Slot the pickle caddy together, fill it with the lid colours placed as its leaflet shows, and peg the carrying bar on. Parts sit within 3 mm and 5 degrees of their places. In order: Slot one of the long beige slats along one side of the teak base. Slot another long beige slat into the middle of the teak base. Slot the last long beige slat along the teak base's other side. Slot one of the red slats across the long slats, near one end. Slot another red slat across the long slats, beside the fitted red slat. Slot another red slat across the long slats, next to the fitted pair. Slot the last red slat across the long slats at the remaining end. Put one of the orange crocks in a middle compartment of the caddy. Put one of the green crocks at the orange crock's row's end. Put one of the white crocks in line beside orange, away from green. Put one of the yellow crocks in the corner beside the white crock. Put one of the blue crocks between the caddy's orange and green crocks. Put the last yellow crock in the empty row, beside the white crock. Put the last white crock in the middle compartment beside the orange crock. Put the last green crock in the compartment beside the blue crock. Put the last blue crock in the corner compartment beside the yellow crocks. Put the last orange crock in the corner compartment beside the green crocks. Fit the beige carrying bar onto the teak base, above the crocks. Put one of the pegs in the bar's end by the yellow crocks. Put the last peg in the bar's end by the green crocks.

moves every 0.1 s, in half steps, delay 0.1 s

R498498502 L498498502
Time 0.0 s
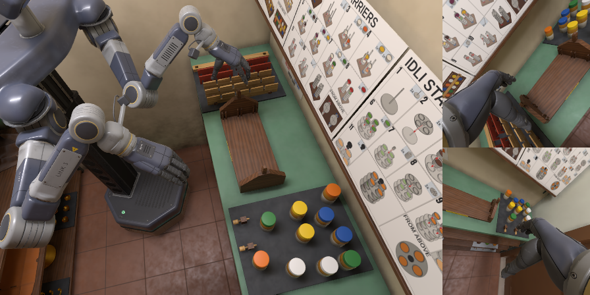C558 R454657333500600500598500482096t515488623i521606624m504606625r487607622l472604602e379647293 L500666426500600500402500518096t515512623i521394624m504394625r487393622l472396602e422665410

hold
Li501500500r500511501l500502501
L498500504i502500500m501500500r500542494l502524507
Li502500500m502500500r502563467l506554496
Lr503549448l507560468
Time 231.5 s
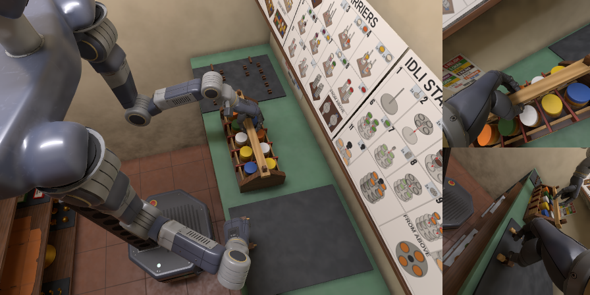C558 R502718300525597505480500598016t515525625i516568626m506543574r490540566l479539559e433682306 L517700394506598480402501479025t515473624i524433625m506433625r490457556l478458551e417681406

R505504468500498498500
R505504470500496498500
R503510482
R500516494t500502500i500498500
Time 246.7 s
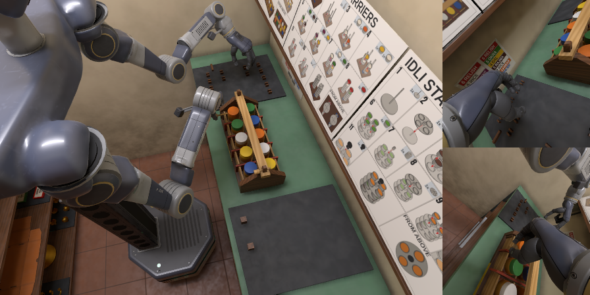C558 R484697413520598502480502598003t515534624i516558625m507545562r490543556l478542551e456676318 L514699480505599489408509539040t515481625i524425626m506426625r490460566l478461560e445665439

R521494589504500502500
R525496569
R524498547
R515498523
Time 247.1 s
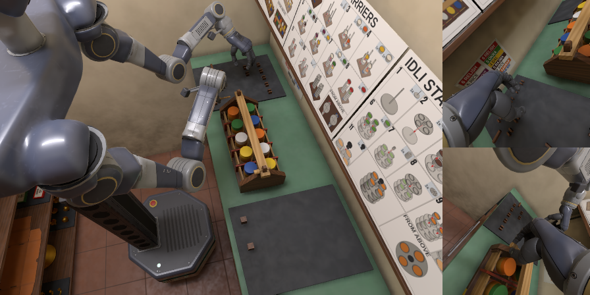C558 R488696431519598503479501598003t515534624i516558625m507545562r490543556l478542551e465668332 L514699480505599489408509539040t515481625i524425626m506426625r490460566l478461560e445665439

R506498504
hold
hold
hold
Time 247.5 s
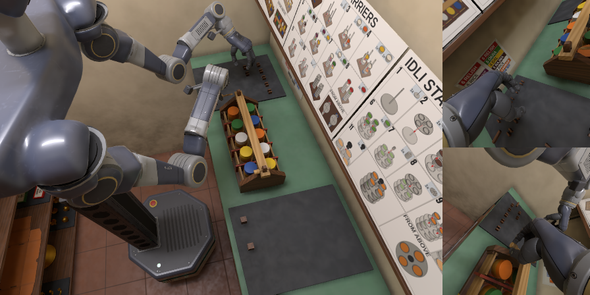C558 R490696433519598504479500598003t515534624i516558625m507545562r490543556l478542551e467666335 L514699480505599489408509539040t515481625i524425626m506426625r490460566l478461560e445665439

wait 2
R500500496 L498496496
hold
R498498496
hold
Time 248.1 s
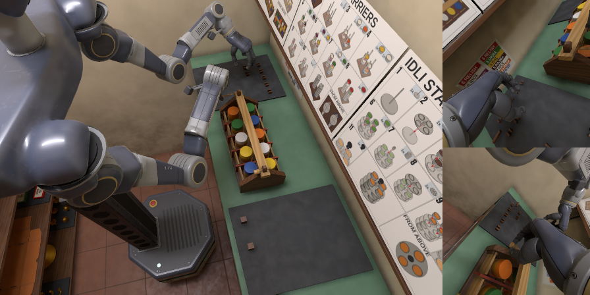C558 R490696433519598504479500598003t515534624i516558625m507545562r490543556l478542551e467666335 L514699480505599489408509539040t515481625i524425626m506426625r490460566l478461560e445665439

hold
R508500500500504502500
R518502503500508504500
R518502503500506504500
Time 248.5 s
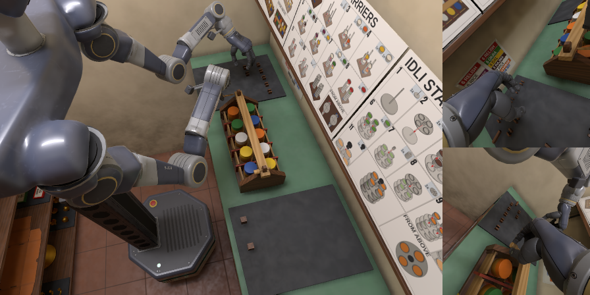C558 R491696433518598503482500598003t515534624i516558625m507545562r490543556l478542551e467666335 L514699480505599489408509539040t515481625i524425626m506426625r490460566l478461560e445665439

R510502500500502504500
hold
hold
hold
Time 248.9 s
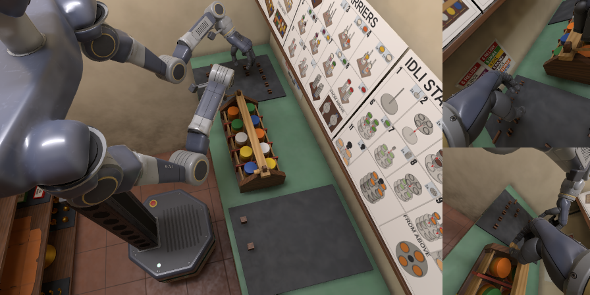C558 R493697434516599503483500599003t515534624i516558625m507545562r490543556l478542551e468664336 L514699480505599489408509539040t515481625i524425626m506426625r490460566l478461560e445665439

hold
R498498498
R500496498
R500498498
R498502498
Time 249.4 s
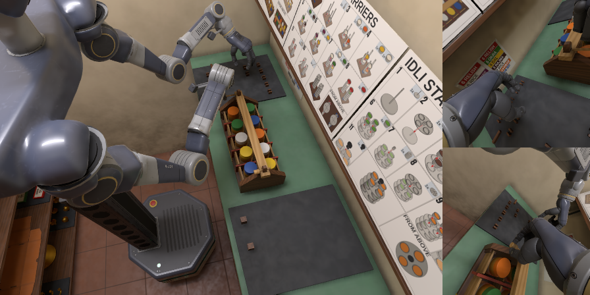C558 R494697434516599503483500599003t515534624i516558625m507545562r490543556l478542551e468664336 L514699480505599489408509539040t515481625i524425626m506426625r490460566l478461560e445665439

hold
hold
hold
R500500498
R502500498
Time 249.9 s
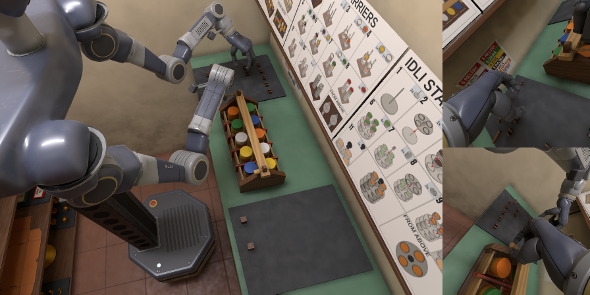C558 R493697434516599503483500599003t515534624i516558625m507545562r490543556l478542551e468664336 L514699480505599489408509539040t515481625i524425626m506426625r490460566l478461560e445665439

R506498498
R510498498
R508498498
hold
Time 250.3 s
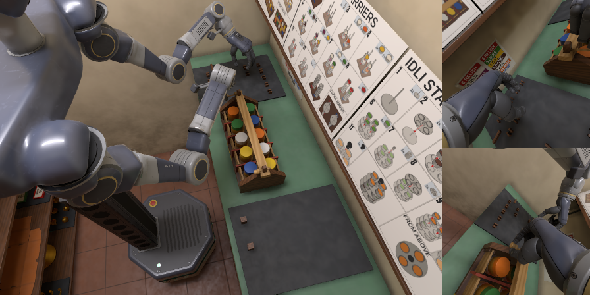C558 R495697434516599503483500599003t515534624i516558625m507545562r490543556l478542551e469664337 L514699480505599489408509539040t515481625i524425626m506426625r490460566l478461560e445665439

hold
R498498498
hold
hold
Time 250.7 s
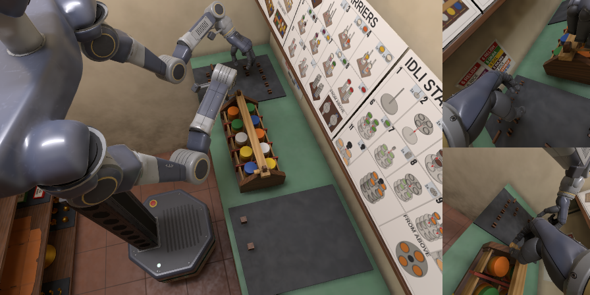C558 R496697434516599503483500599003t515534624i516558625m507545562r490543556l478542551e469664337 L514699480505599489408509539040t515481625i524425626m506426625r490460566l478461560e445665439

R508498500
R518498503498500502500
R522498503
R520498501500500500500
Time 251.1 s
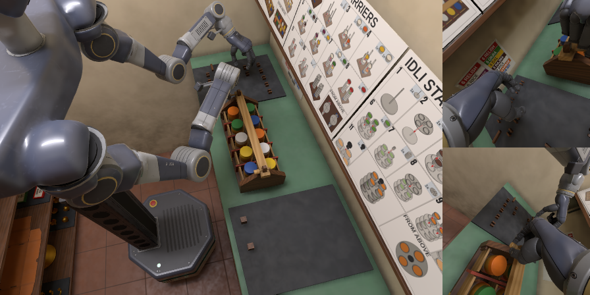C558 R498697435515599502483501599003t515534624i516558625m507545562r490543556l478542551e470662338 L514699480505599489408509539040t515481625i524425626m506426625r490460566l478461560e445665439

R514498501
R508500498
R504498498
hold
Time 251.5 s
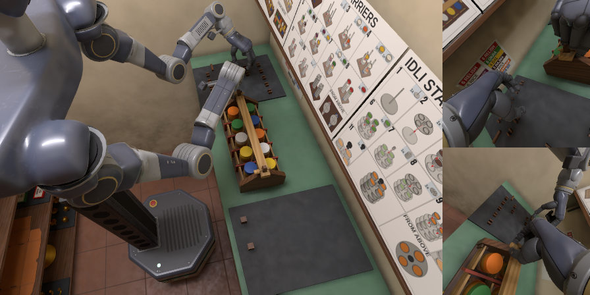C558 R501697436515599502483501599003t515534624i516558625m507545562r490543556l478542551e471660339 L514699480505599489408509539040t515481625i524425626m506426625r490460566l478461560e445665439

hold
hold
Rt501507498i501493498
Rt499500500i500499500
Rt500499500i500501500
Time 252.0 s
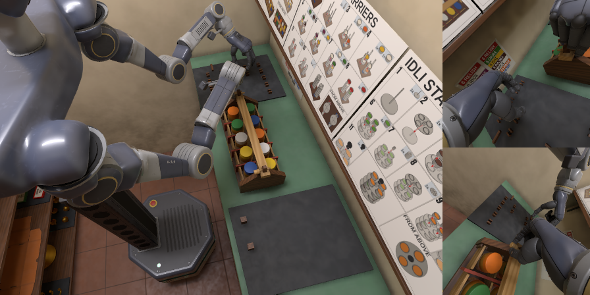C558 R502697436515599502483501599004t515534624i516559625m507545562r490543556l478542551e471660339 L514699480505599488408509539040t515481625i524425626m506426625r490460566l478461560e445665439

Rt500497500i500503500
Rt501497500i500504500
Rt500497500
Ri499503500m500499504r500498504l500498502
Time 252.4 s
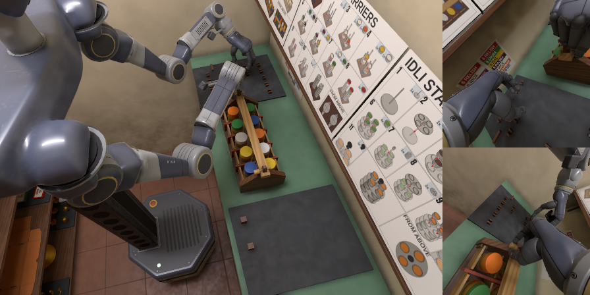C558 R502697436515599502483501599009t515530624i516562626m507545562r490543556l478542551e471660339 L514699480505599489408509539040t515481625i524425626m506426625r490460566l478461560e445665439

Rt500498500i500503500r500499503l501497503
Rt500499500i500502500m500499508r500498507l501498505
Ri500501500m499500505r500500504
Rm499501504r500500504
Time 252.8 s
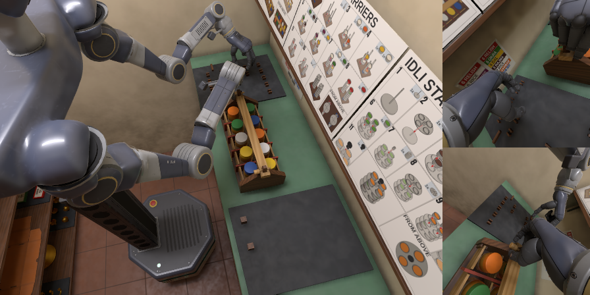C558 R502697436515599502483501599012t515528624i516566626m507544569r490541561l479539555e471660339 L514699480505599489408509539040t515481625i524425626m506426625r490460566l478461560e445665439

Rm500500502r500500502l500500502
Rm500500502r500500502
Rm500500502r500500502l500500502
Rm500500502
R484496493r500499501l501500501
R462494489
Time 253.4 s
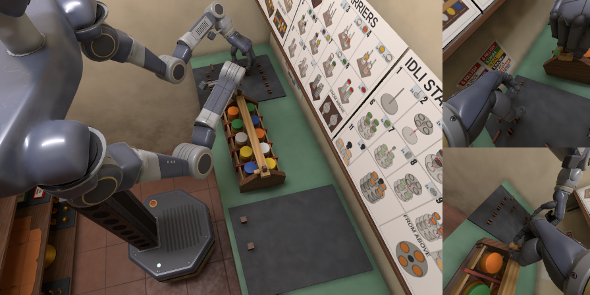C558 R502697436515599502483501599012t515528624i515566626m506544573r490541565l478539559e471660339 L514699480505599489408509539040t515481625i524425626m506426625r490460566l478461560e445665439

R447486480t500497500i500503500m500500501
R437476470
R442466456t500494500i500505500
R454456440
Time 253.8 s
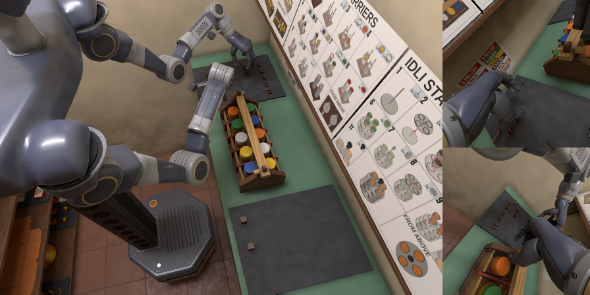C558 R491694432516599502483500599015t515526624i516568626m506544574r490540566l479539559e468665335 L514699480505599488408509539040t515481625i524425626m506426625r490460566l478461560e445665439

R466452435
R472454439
R478460447
R482470457
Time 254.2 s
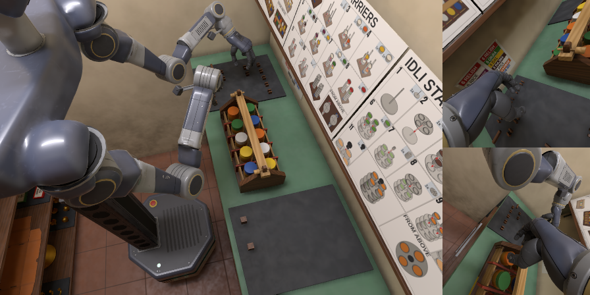C558 R483684419516599503483500599021t515522624i516571626m506544574r490540566l479539559e464670328 L514699480505599488408509539040t515481625i524425626m506426625r490460566l478461560e445665439

R487480471
hold
hold
R500498498
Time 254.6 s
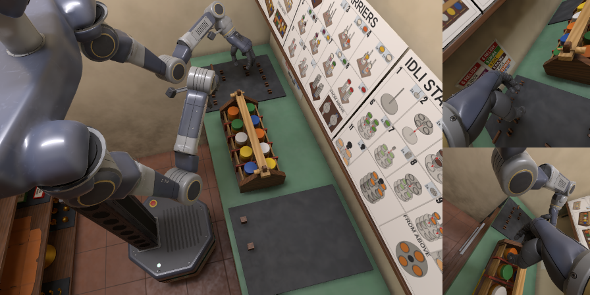C558 R480680413515599502483500599021t515522624i516571626m506544574r490540566l479539559e463672326 L514699480505599489408509539040t515481625i524425626m506426625r490460566l478461560e445665439

hold
hold
hold
hold
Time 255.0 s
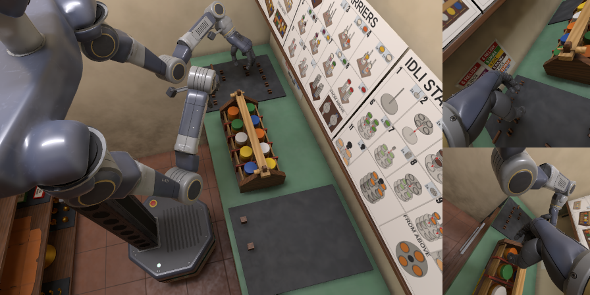C558 R481680413515599502483501599021t515522624i516571626m506544574r490540566l479539559e463671326 L514699480505599489408509539040t515481625i524425626m506426625r490460566l478461560e445665439

hold
hold
hold
hold
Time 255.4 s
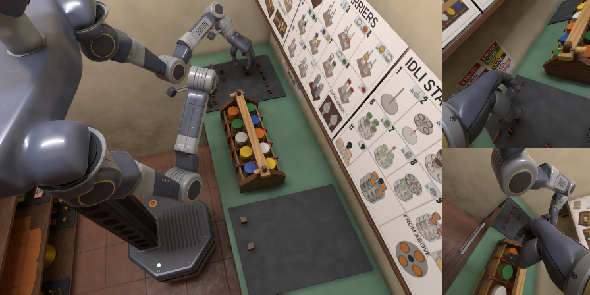C558 R481680413515599502483501599021t515522624i516571626m506544574r490540566l479539559e463671326 L514699480505599489408509539040t515481625i524425626m506426625r490460566l478461560e445665439

hold
hold
hold
hold
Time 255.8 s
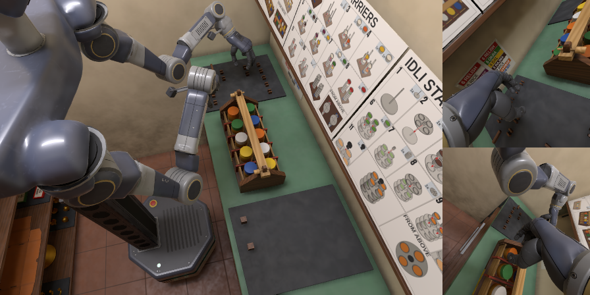C558 R481680413515599502483501599021t515522624i516571626m506544574r490540566l479539559e463671326 L514699480505599489408509539040t515481625i524425626m506426625r490460566l478461560e445665439

done
